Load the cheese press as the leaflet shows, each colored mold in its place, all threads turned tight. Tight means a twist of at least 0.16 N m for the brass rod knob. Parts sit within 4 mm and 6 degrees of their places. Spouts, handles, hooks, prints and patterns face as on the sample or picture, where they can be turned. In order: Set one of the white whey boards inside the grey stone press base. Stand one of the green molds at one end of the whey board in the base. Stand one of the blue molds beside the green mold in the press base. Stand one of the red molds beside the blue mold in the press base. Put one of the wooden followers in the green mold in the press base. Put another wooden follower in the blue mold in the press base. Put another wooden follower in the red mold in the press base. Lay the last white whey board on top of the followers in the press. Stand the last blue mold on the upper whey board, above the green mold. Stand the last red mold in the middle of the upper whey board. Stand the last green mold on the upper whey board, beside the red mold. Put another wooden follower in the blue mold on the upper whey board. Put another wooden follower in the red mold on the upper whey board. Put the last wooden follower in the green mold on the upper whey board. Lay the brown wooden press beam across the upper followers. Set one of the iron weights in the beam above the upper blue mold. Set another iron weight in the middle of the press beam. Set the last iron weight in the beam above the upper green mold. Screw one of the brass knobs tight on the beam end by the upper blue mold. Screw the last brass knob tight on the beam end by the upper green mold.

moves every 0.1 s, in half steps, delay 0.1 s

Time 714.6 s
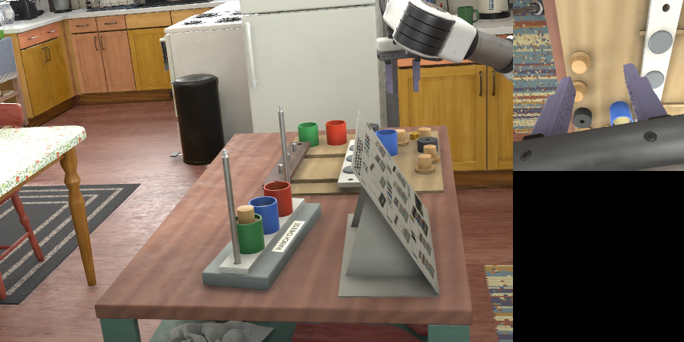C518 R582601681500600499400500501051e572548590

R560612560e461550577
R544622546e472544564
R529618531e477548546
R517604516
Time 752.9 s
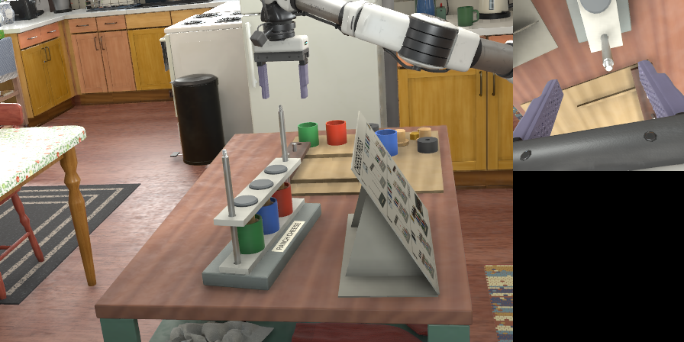C518 R509589645500600500406500535078e573553585

R558550615
R562548614
R566548613
R568550612
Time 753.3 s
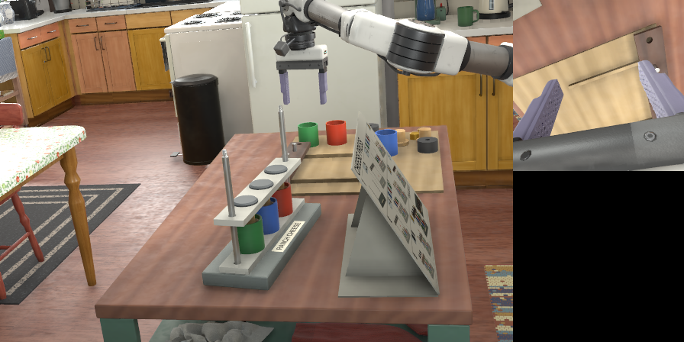C518 R521599668500600500406500535078e568556592

R569550610
R573550607
R576548606e481522565
R578548603
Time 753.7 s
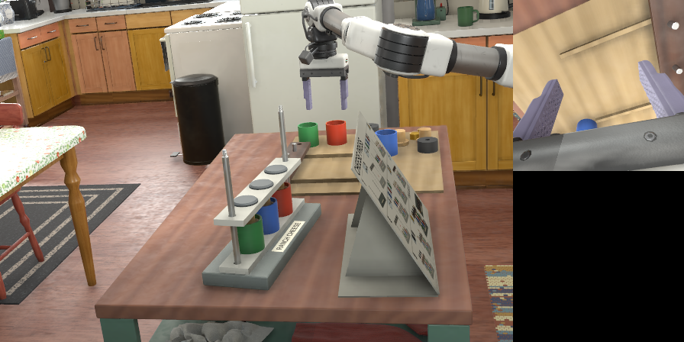C518 R536609690500600500406500535078e564559604

R582548602
R583548600
R585550599
R586550597
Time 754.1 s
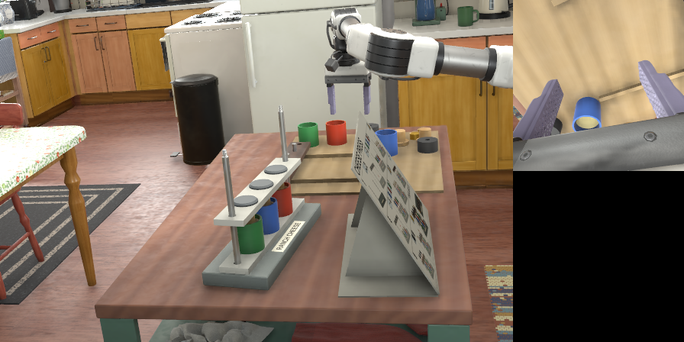C518 R552618710500600500406500535078e561563619

R586550595
R583550593
R575550583
R560546569
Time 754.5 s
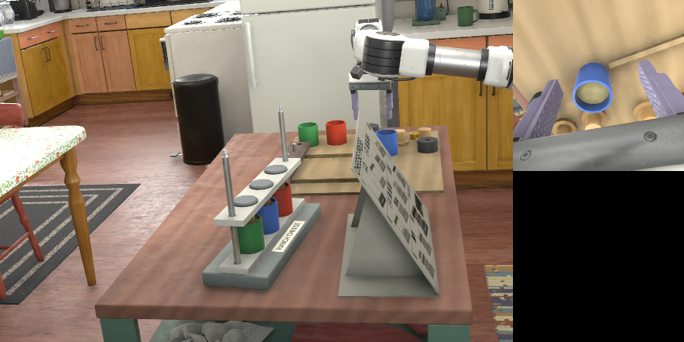C518 R570629729501600499406501535078e562567637

R542536549
R527528530
R512518515
hold
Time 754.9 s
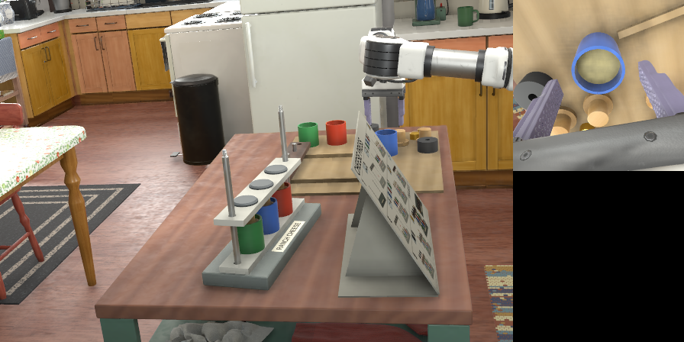C518 R578636738501600500406501535078e564571649

hold
hold
hold
R500510500499500498500
R500522500
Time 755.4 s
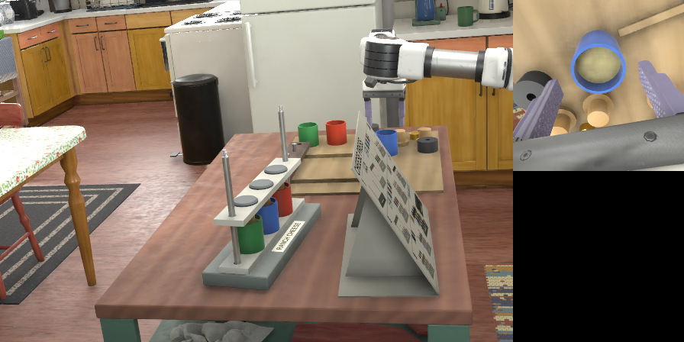C518 R578636738501600500406501535078e564571650

R500538500
R500548500
R502542499
R500530500
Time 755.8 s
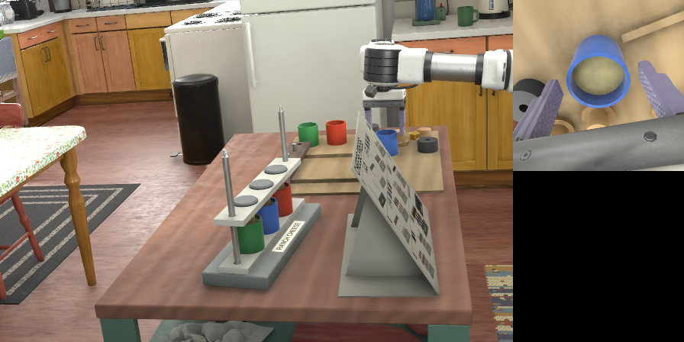C518 R578644738502600500406502535078e564575650

R500514500
hold
hold
R500498500500500500480
hold
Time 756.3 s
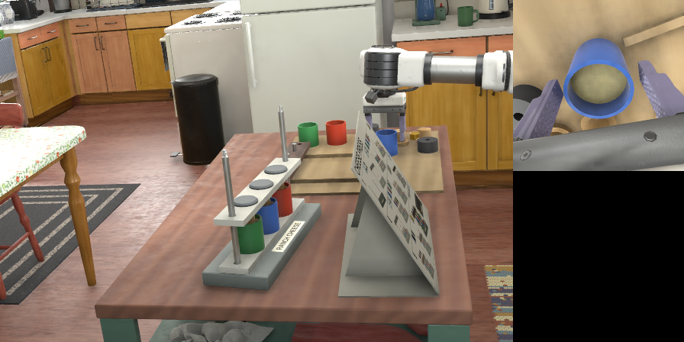C518 R578647738502600500406502535078e564577650

R500500500
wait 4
R500500500500500500496
hold
hold
R500498500
R500490500
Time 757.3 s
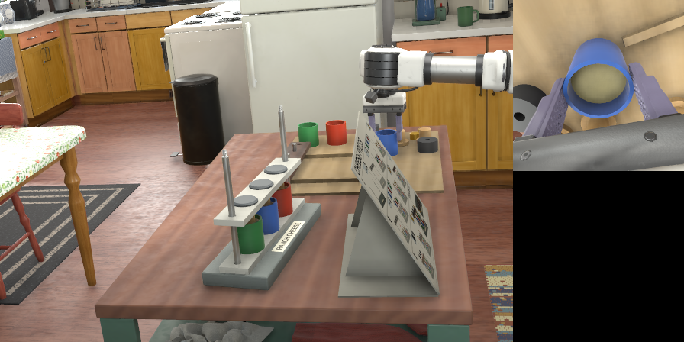C518 R578647738502600500406502535061e564577650

R500474500
R499448498
R498424494
R491400484
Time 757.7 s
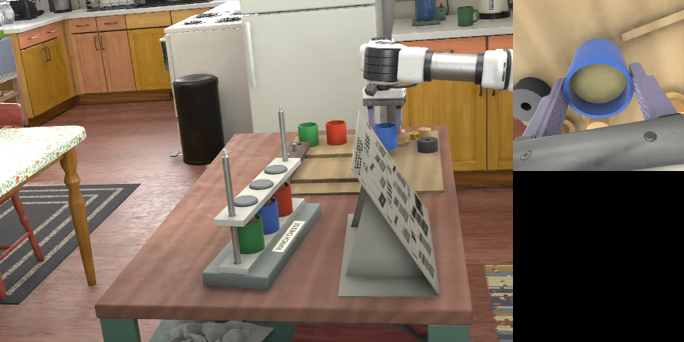C518 R578640738502600500406502535061e564574650

R484384471
R474380451
R466386435
R457402416e494462419
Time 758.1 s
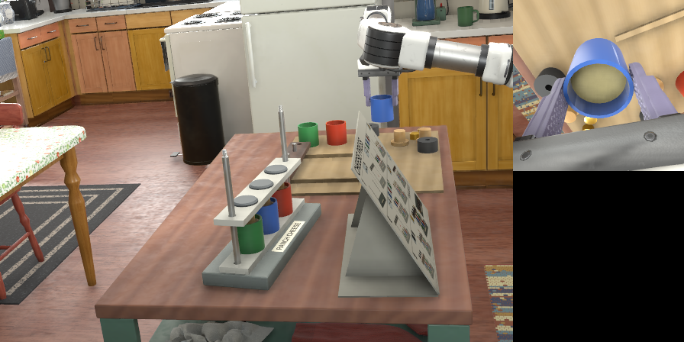C518 R574617731501600500406501535061e564563643

R449416404
R442434394
R438446388
R437460382
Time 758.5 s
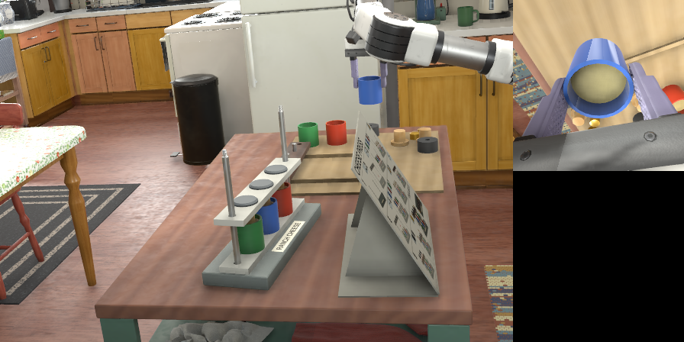C518 R563601712501600500406501535061e563556625

R436468381
R436474379
R438478378
R439480376
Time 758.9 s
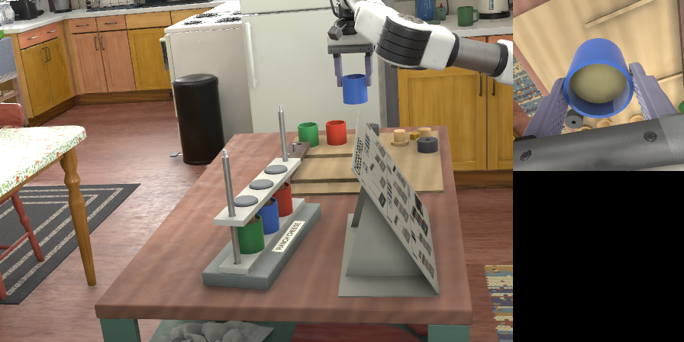C518 R550595688501600500406501535061e565555604

R441478375e537492407
R443478375e547478413
R445476374e546484419
R449478373e542498426
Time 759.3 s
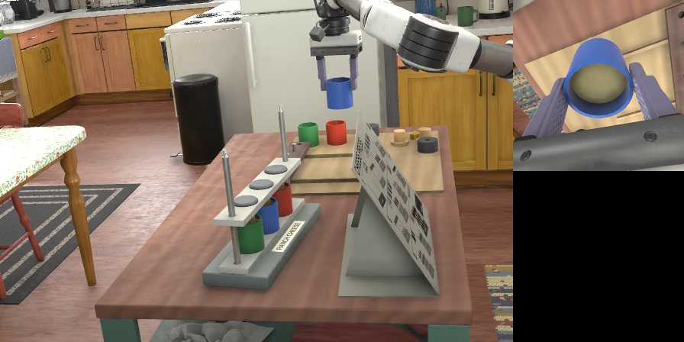C518 R539591663501600500406501535061e572554585

R451478372
R452480370e546494440
R454478369e552478447
R456476369e549478453
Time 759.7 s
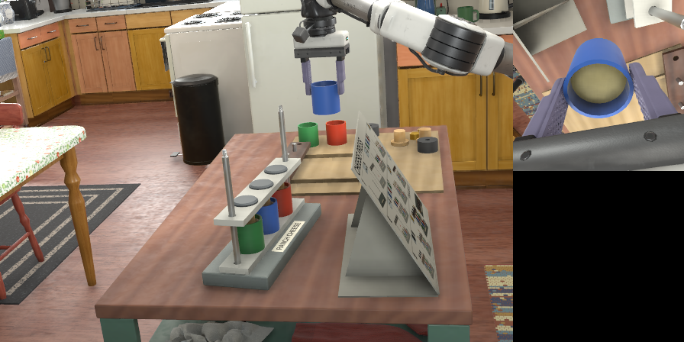C518 R529586637501600501406501535061e581554571

R458476370
R462478369
R464480369
R466480366
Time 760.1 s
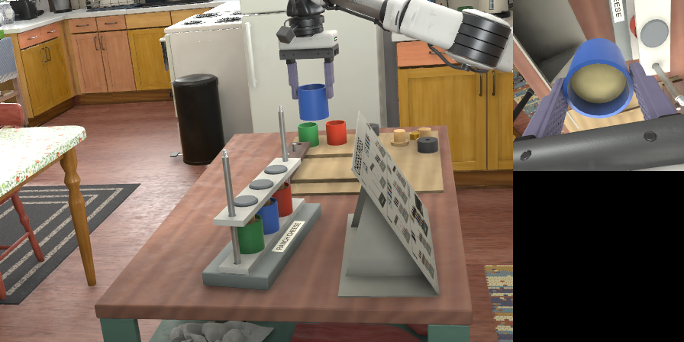C518 R520582611501600501406501535061e589551563

R468484366
R468492366
R468502366
R469520370
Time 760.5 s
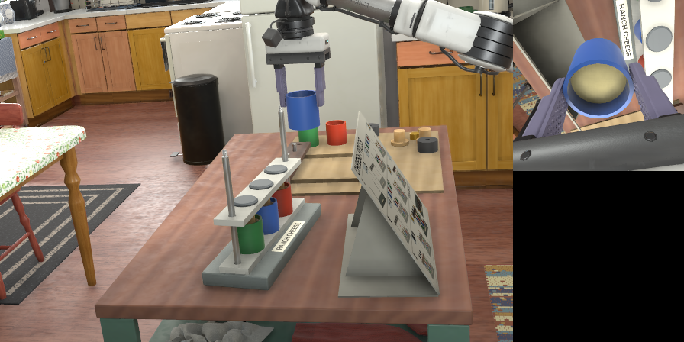C518 R513580584501600501406501535061e593552559

R470540375
R473566391
R476586413
R483592445
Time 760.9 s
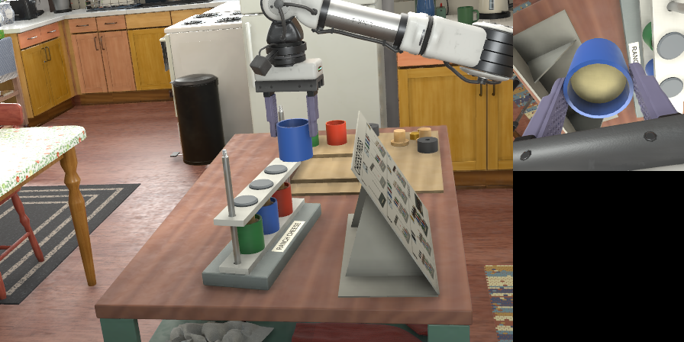C518 R508589560501600501406501535061e593556557

R490584472
R497562490
R499540498
R500518500
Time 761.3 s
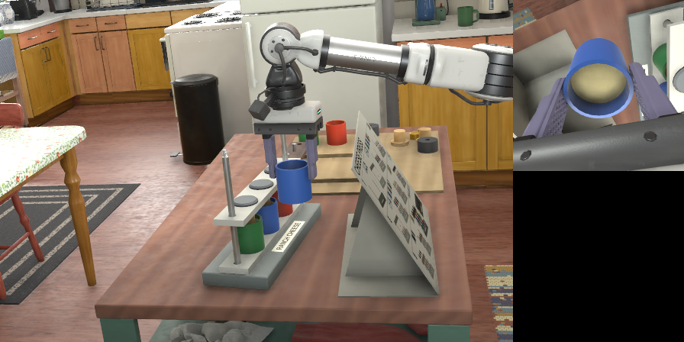C518 R506604554501600501406501535061e594564554

R500506500
hold
hold
B501498500
B506492500
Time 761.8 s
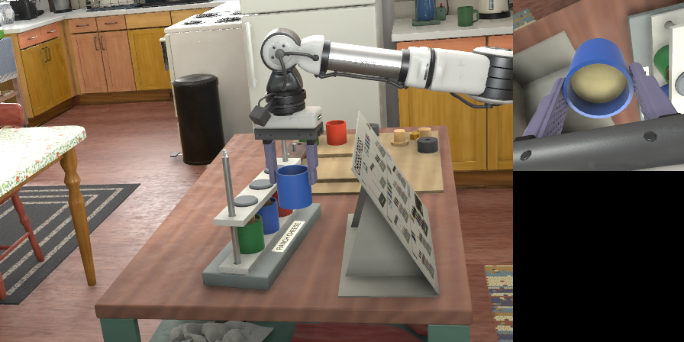C518 R506606554501600501406500535061e594565553

B512483500
B518473500
B523466500
B526462500
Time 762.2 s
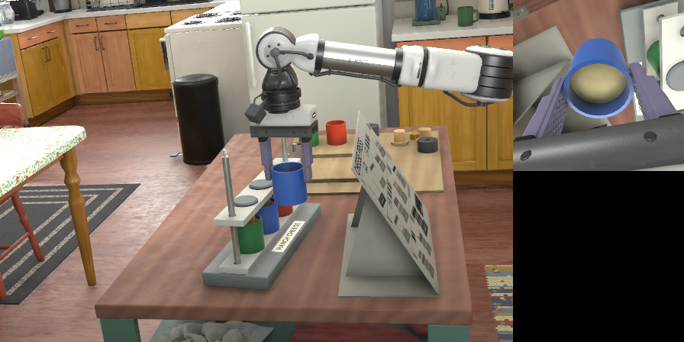C518 R503606561501600501406500535061e591565560

B528461501
B527462501
B524466500
B519472500
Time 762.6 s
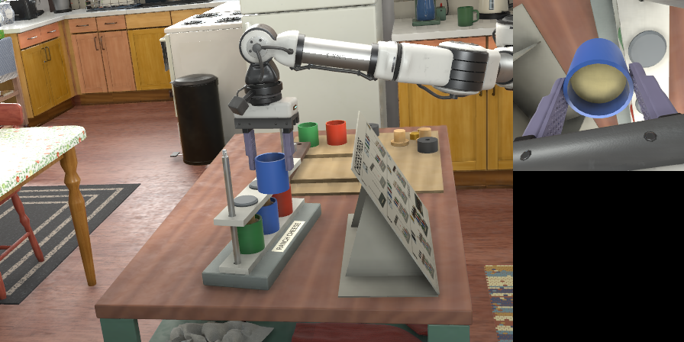C518 R496606578501600501406501535061e584565577

B514480500
B508489500
hold
hold
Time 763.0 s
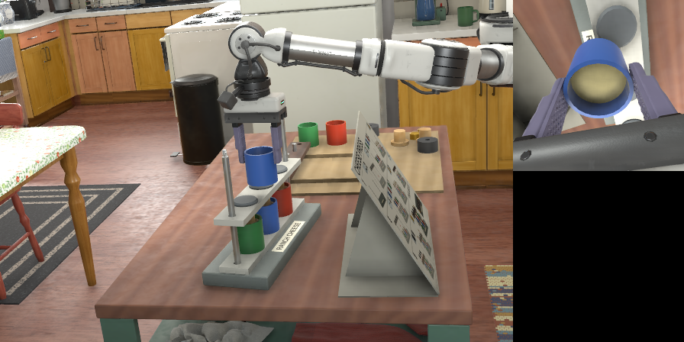C518 R491606588501600500406501535061e579565587

hold
hold
hold
R491502496
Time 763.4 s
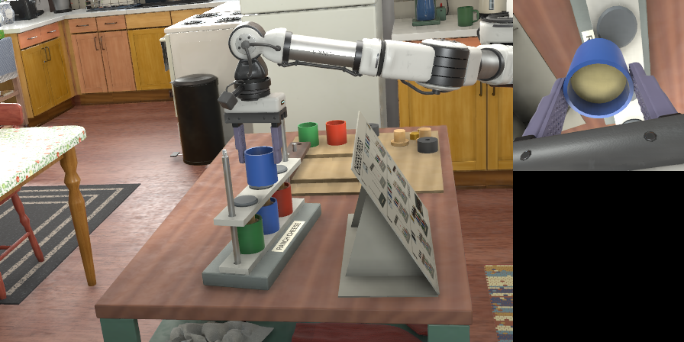C518 R492606588501600501406500535061e579565587

R481504491
R465510485
R456516483
R463518485
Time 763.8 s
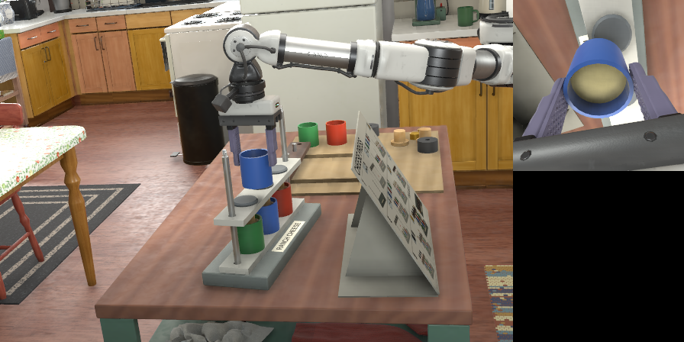C518 R488607586501600501406501535061e576566590

R475514490
R488506495
R495502497
hold
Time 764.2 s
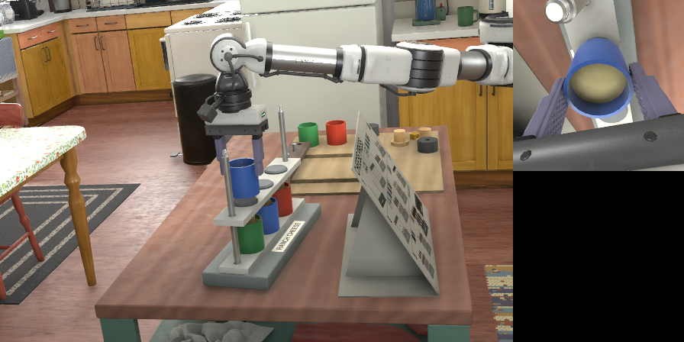C518 R482610584501600501406501535061e570567596

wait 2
R500500500
R500506500
R500510500
R502512499
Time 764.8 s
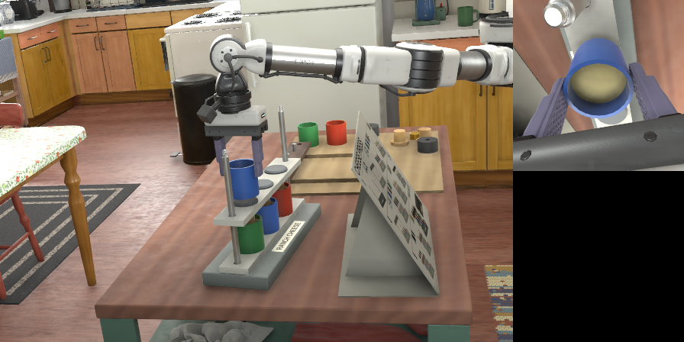C518 R482610584501600501406501535061e569567596

R502510499
R500512500
R500512500
R500512500
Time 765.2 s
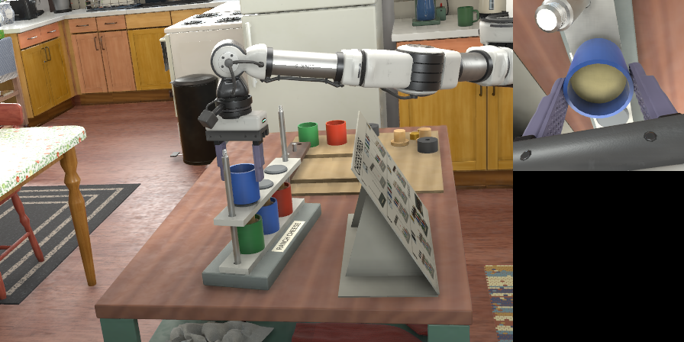C518 R482613584501600501406501535061e570568595

R500508500
hold
R500502500
hold
hold
R500502500500500500518
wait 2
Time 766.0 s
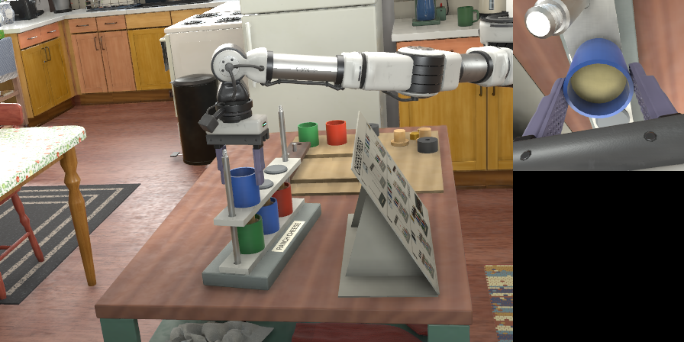C518 R482614584501600501406500535061e570569595

hold
R500502500
hold
hold
hold
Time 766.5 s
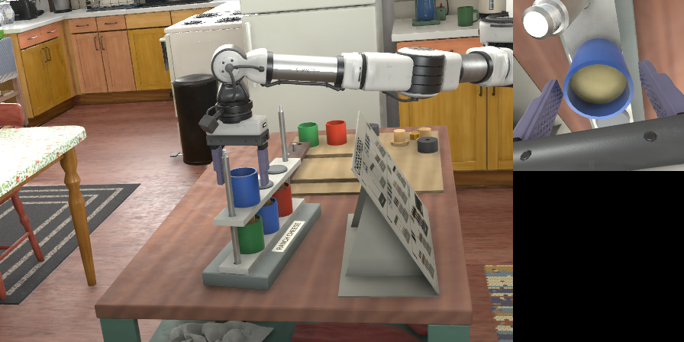C518 R482615584501600501406501535079e570569594

R500494500
R500482500
R501460502
R502436506
R507412517
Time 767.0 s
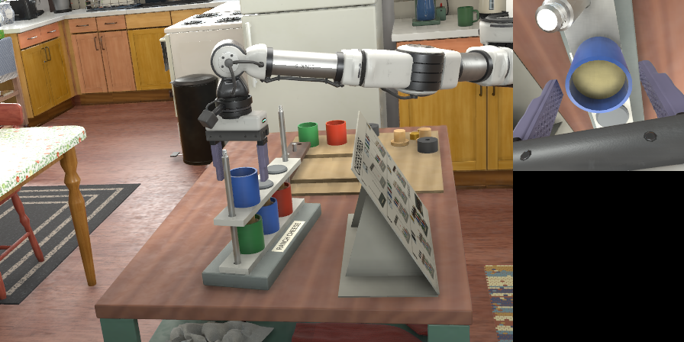C518 R482611584501600501406501535079e570567595

R511394534500502500500
R520396557499504498500
R527410586499506498500
R534438609500508500500
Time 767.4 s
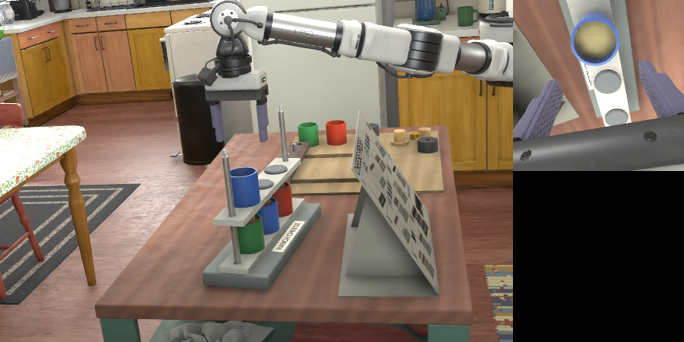C518 R484592590501600500407501536079e570558598

R540464624500508500500
R542486632502510499500
R543504635501512498500
R542518634502514499500e508488498
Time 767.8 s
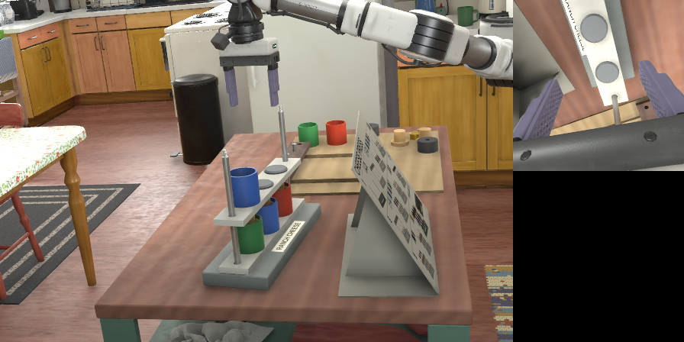C518 R492582614501600500409501542079e575553596

R542528634502514499500e503486503
R544534633502512499500
R542538634501512498500
R542542632501514498500
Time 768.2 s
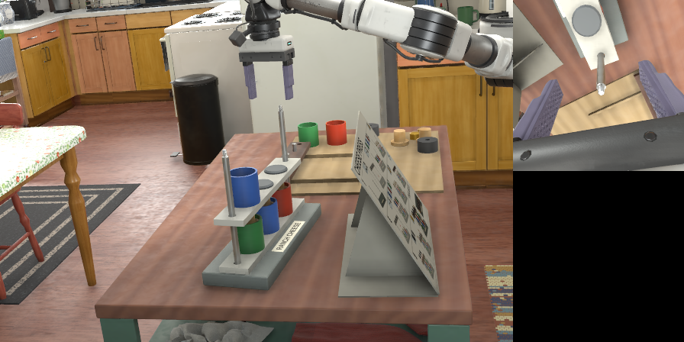C518 R501587640501600500413501550079e575551596

R542540632502514499500
R544540631502514499500
R542538632500514500500
R542538632500514500500
